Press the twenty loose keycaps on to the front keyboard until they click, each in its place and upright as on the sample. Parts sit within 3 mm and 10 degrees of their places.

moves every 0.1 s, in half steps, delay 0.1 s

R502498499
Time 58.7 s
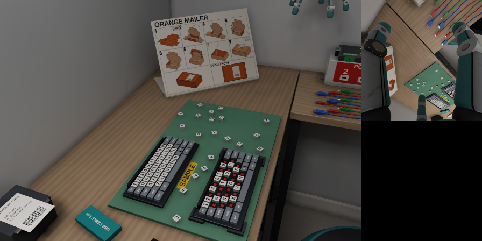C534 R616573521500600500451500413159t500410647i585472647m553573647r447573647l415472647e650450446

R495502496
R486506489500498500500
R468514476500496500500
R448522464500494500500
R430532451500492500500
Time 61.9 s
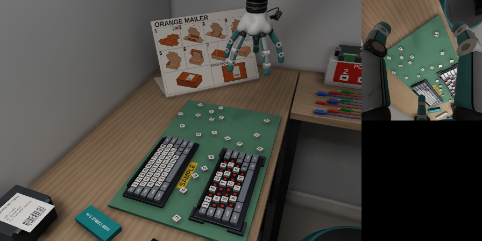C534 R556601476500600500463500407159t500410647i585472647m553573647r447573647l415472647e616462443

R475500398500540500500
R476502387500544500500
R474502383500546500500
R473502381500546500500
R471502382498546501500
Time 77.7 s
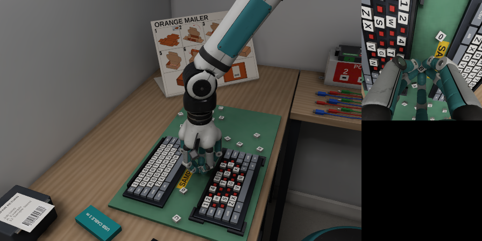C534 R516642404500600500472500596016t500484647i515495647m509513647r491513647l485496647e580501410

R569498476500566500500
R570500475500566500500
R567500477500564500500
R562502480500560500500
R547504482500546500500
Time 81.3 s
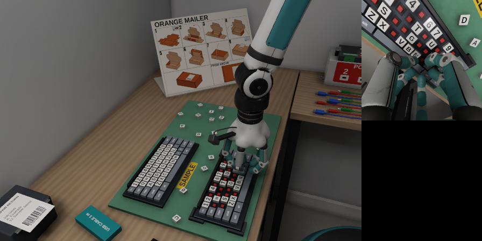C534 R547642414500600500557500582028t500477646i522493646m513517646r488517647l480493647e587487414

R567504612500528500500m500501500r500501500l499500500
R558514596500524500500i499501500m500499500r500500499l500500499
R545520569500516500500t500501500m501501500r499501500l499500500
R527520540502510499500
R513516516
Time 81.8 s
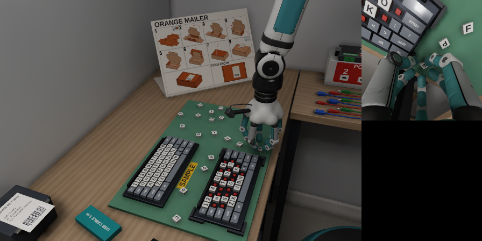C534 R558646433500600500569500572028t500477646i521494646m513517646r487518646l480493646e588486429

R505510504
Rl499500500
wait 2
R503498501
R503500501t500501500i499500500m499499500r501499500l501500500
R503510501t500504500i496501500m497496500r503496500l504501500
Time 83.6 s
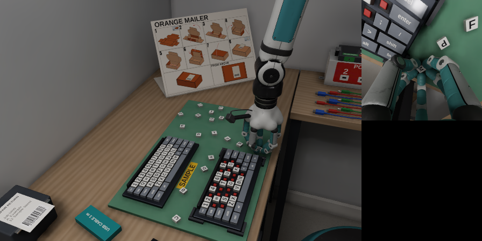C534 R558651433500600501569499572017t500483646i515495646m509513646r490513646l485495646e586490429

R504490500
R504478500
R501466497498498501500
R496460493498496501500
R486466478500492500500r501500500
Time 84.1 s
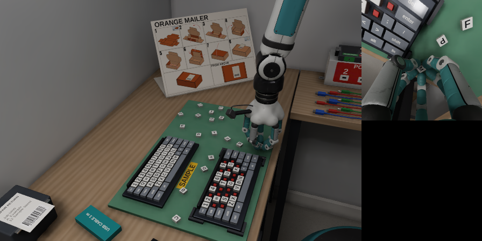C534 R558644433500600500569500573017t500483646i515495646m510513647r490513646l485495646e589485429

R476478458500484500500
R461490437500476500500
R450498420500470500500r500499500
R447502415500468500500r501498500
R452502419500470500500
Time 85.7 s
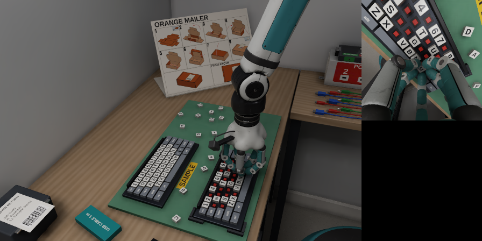C534 R540645405500600500536500593017t500483646i515495646m510513647r491513647l485495646e585491410

hold
hold
hold
Rt500501500
Rt500499500i501500500m500501500r500501500l499500500
Rm501501500r499501500
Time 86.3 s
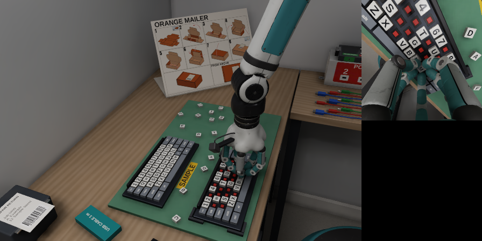C534 R540646405500600500535500594017t500483646i515495646m510513647r491513647l485495646e584492410

Rt500498500i502499500l499499500
Rm501502500r499502500l498499500
Rt500496500i503499500m502503500r497503500l496499500
Rt500495500i503499500m502503500
Rr498502500
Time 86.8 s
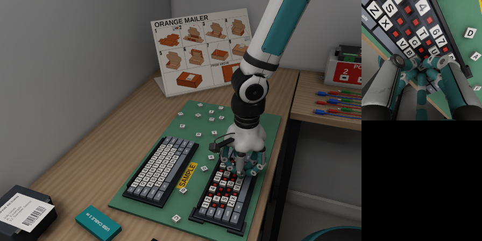C534 R540646405500600500535500594023t500480646i518494646m511515646r489515646l482494646e584492410

Rt500497500
R503496501
R505494504t500500501
R504488512500504500500t500502500i501500500m501501500r499502500
R507484530500510500500t500502500l499500500
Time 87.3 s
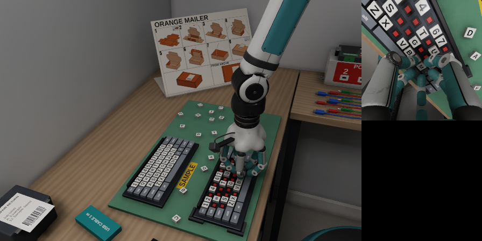C534 R540645406500600500536500593027t500477647i520493646m512517646r488517646l480494646e585491411

R509482552500518500500
R511484582500528500500
R514490601500534500500
R516500606500536500500
R514508601501534502500
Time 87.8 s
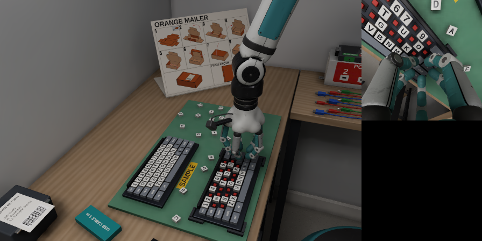C534 R542642425501600499556500583028t500478646i520493646m513517646r487518646l479494646e586488425

R511516578503528501500
R509520552502518499500
R507520526500510500500
R503514510
R504506503
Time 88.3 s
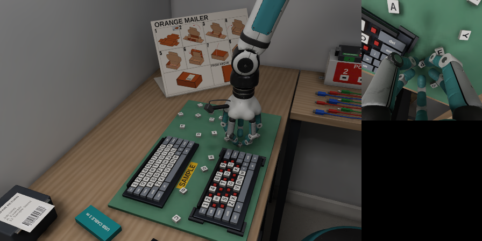C534 R544647440500600499571500571028t500478646i520493646m513517646r487518646l479494646e585492433

R503500501
hold
hold
R502510499t500503500i498501500m498498500r502498500l503501500
R502520499t500504500i496501500m497497500r503496500l504501500
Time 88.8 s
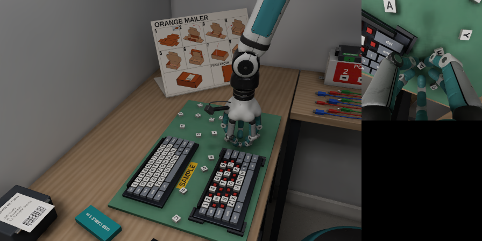C534 R544649440500600500571500571027t500479646i520493646m513517646r487518646l480494646e585493433

R503516501t500504500m497497500l504501500
Rt500504500i496502500m497496500r503496500l504501500
Rt500501500i499501500m499499500r501499500l501500500
Ri499501499m499499499r501498499l501500499
Rt500501499i499500499m499499499r502498499l501500499
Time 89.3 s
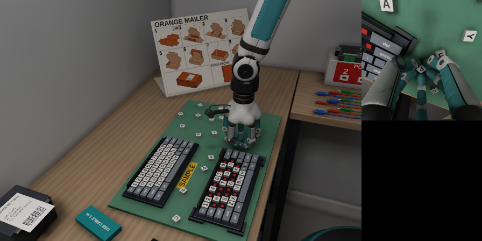C534 R544651440500600500571500571019t500483646i516495646m510514646r489514646l484495646e584494433

Rt500501500i499500500
hold
hold
hold
R503500501
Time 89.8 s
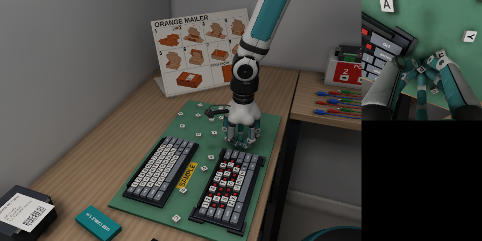C534 R544651440500600500571500571018t500484646i515495646m510513646r490514646l484495646e584494433

R503490501
R503478501
R502466499500498500500r500499500
R501460497500494500500t500501499
R499466494500484500500
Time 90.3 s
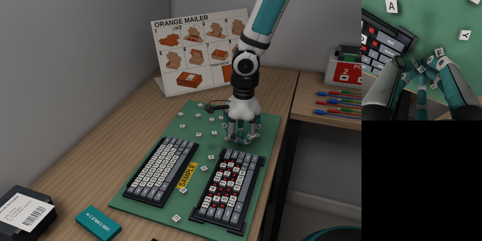C534 R544644440500600500568500573018t500484646i515495646m509513646r490514647l484495646e586490432

R499478489500470500500
R495490482500454500500
R491496478500444500500
R490498476500438500500
R492498475500434500500r501499499
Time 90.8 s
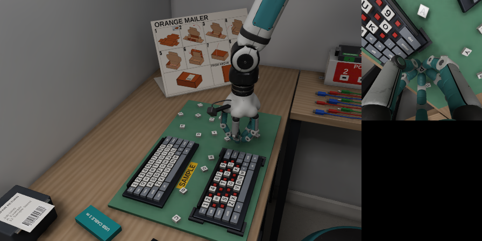C534 R542642435500600500532500595018t500484646i515495646m509513646r490514647l484495646e587488429

R493498474498432501500
R494498476498432501500
R492498475500434500500
R492498475500434500500
R492498475498434501500
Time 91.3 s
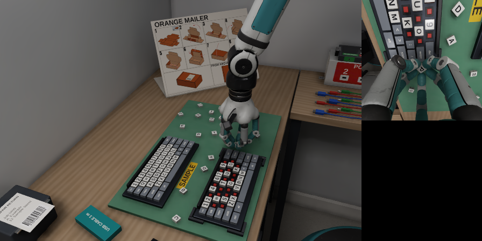C534 R539642428500600500470500595017t500483646i515495646m509513646r490514646l484495646e586489424

R492498475498434501500r500499500
R492500475500432500500
R492500475500432500500
R492500475500438500500
R494502479500444500500
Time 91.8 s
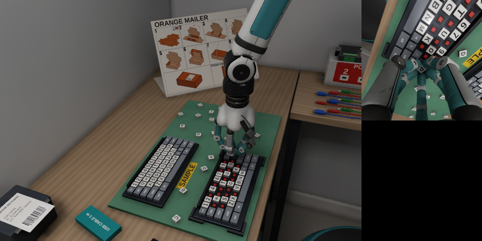C534 R536642420500600500417500556018t500484646i515495646m509513646r490514647l484495646e585490420

R496504484498456501500
R497504490498470501500
R500502496500484500500
R502502499
hold
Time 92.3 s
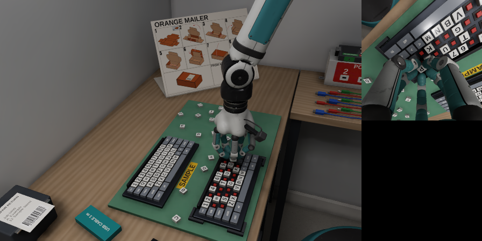C534 R535644418500600500408500539018t500484646i515495646m509513646r490514647l484495646e584492418

hold
hold
R503504501500506500500m500499500
R503510501500510500500
R503510501500508500500
R503504501
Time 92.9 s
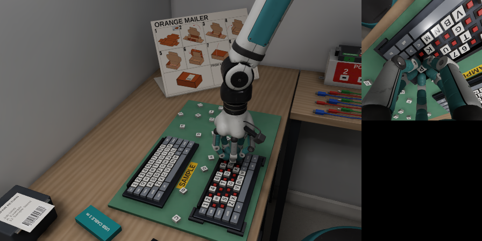C534 R535646418501600500410500544018t500484646i515495646m510513646r490514647l484495646e583493418

hold
hold
hold
Rt500501500m500501500r500499500
Rt500499500i501500500r500501500l499500500
Rm501501500r499501500
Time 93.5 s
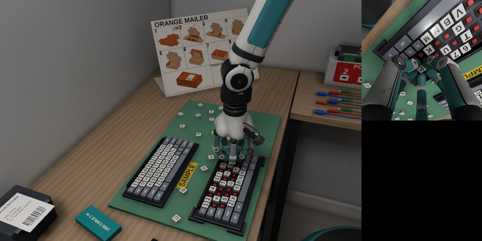C534 R535646418500600500410500544018t500483646i516495646m510514646r490514647l484495646e583493418

Rt500498500i502499500m501501500r499502500l498499500
Rt500498500i502499500m502501500r498502500l498499500
Rt500497500i503499500m502503500r498503500l497499500
Ri503499500
hold
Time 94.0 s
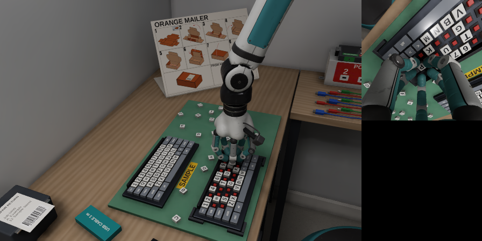C534 R535646418500600500410500544026t500479646i519494646m512517646r488517646l481494646e583493418

Rt500499500i502499500m501501500r499501500
R501496502
R501492506501498502500
R498486521501492502500
R492482542498482501500t500499500l499500501
R485482571498470501500
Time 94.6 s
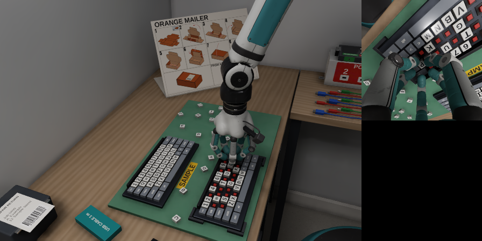C534 R534644423500600500407500538027t500479646i520493646m513517646r487517646l480494646e584492421

R477486600500458500500m500501500
R475494614500452500500
R475504614500454500500
R480514596500460500500
R486520568501470502500
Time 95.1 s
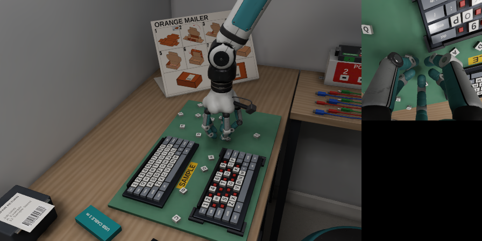C534 R527644450500600499400500499028t500478646i520493646m513518646r487517647l479493647e584497437

R494520541503482501500
R498516519503492501500
R500508504
R502502499500500500500
hold
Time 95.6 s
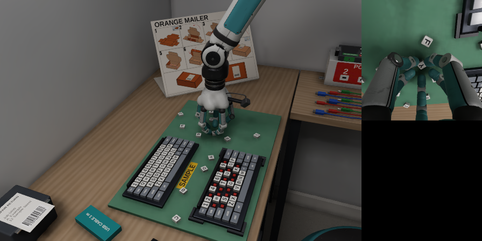C534 R526648456500600500400500490028t500478646i520493646m513518646r487517647l479493647e582502440

R503498501
hold
R503506501t500503500i498501500m499498500r502498500l503501500
R502516499t500504500i496501500m498497500r503496500l505501500
R502518499t500504500m498497500l505502500
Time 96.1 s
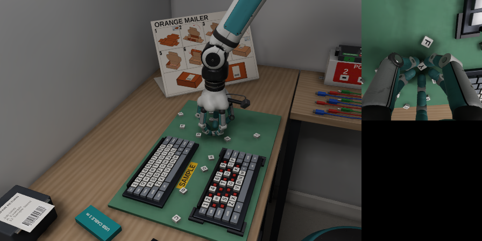C534 R526650456500600500400500491023t500481646i518494646m511516646r489515647l482494647e582503440

Rt500504500i496502500m498496500r503496500l504501500
R504502500t500502500i498501500m499498500r501499500l501501500
Rr501499499l502501499
Rr501499499
Rl502501499
hold
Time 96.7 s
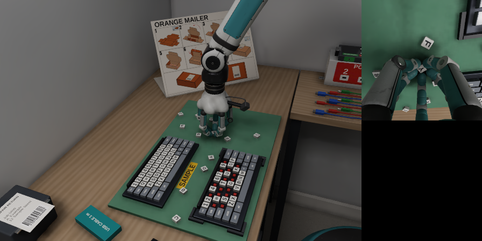C534 R525651456500600500400500491018t500483646i516495646m510514646r490513646l485495646e582504440

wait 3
R504496498
R504486498
R504472498500498500500
R503460496500496500500
R503460480500488500500
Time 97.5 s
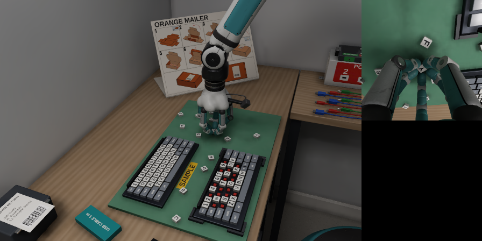C534 R525646455500600500401500489018t500483646i516495646m510514646r491513646l485495646e583500440

R506472454500474500500
R505484423500458500500
R506492393500442500500
R508498375498430501500
R507498368498426501500
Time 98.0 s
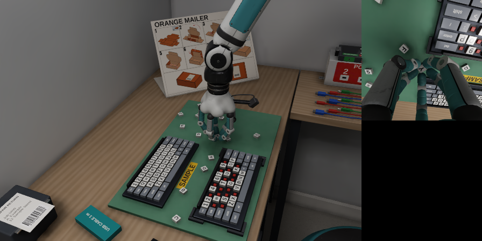C534 R526642432500600500415500448018t500483646i516495646m510514646r491513646l485495646e583494426

R508500370500428500500r500499500
R509502376499432498500
R508504397497442499500
R505504427498458501500
R503504458498474501500
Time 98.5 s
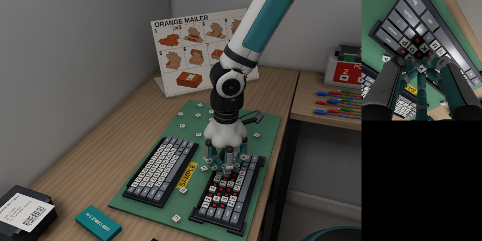C534 R528643403500600500456500410018t500483646i516495646m510514646r490513647l485495646e583495409

R502502481
hold
R503498501500500500500
hold
hold
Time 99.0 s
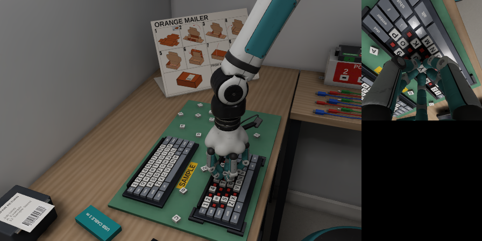C534 R528644400500600500461500408018t500483646i516495646m510514646r490513647l485495646e583495408

R503504501
R503512501
R503510501
R503504501
R503500501
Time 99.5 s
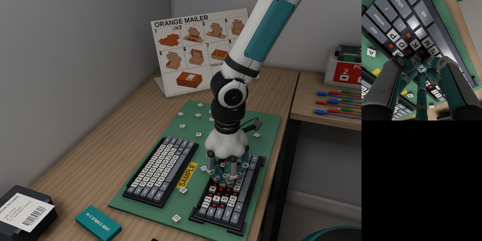C534 R528646400500600500461500408018t500483646i516495646m510514646r490513647l485495646e582497408

hold
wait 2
Rr500500501l501500500
Rt500499500i501500500m500501500r500501500l499500500
Rm501501500r499501500
Rt500498500i502499500m501502500r499502500l498499500
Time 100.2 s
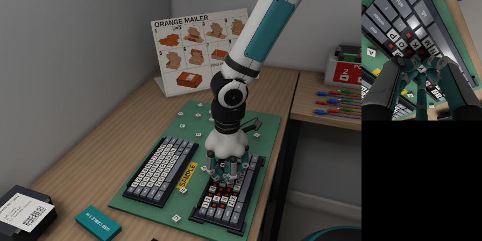C534 R528646400500600500461500408019t500482646i517495646m510514646r490513646l485495646e582497408

R503498501t500498500i502499500r499502500l498499500
Rt500495500i504499500m502503500r497504500l496499500
Rt500495500i503499500m502502500r497505500
Rt500498500r498503500
Rr499501500
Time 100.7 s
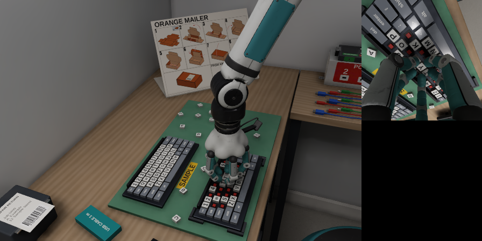C534 R528646400500600500461500408028t500478646i520493646m512517646r487518646l481494646e582497408

R504496503500502500500
R503490505
R506486520500508500500l499499500
R509482540499516503500
R511482566499524503500
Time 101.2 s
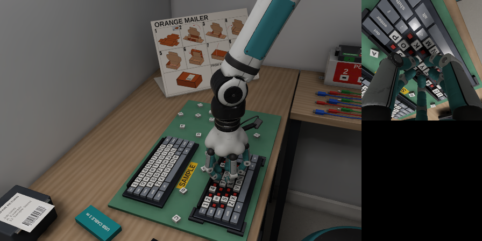C534 R528644405500600500455500411028t500478646i521493646m513517646r487518646l480493646e583495410

R517486590500534500500l499500500
R519492607500542500500
R520498613500544500500
R521504611502542499500
R520510604502540499500
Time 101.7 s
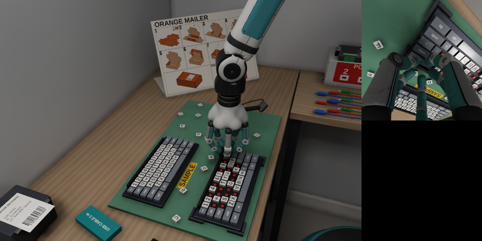C534 R533643432500600500426500433028t500478646i521493646m513517646r487518646l479493646e584492427

R515514587500534500500
R512518563500526500500
R510518537502516499500
R506514515
R500506504
